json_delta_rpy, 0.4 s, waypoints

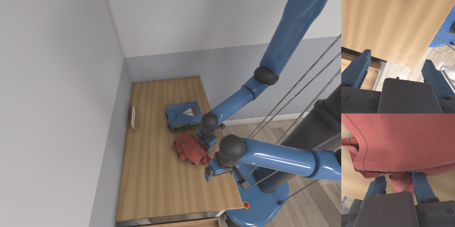R 380 -79 26, -1 0 -100, 49 -87 0, 48. L 383 121 153, 0 0 -100, -99 -16 0, 94. Base. Camera 563 336 815, -2 -65 -76, -99 11 -6

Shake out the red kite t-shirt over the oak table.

{"right": {"position": {"x": 0.6, "y": 0.1, "z": -11.1}, "rotation": {"roll": 0.1, "pitch": -0.1, "yaw": 0.0}}, "left": {"position": {"x": -0.2, "y": -0.1, "z": 0.1}}}
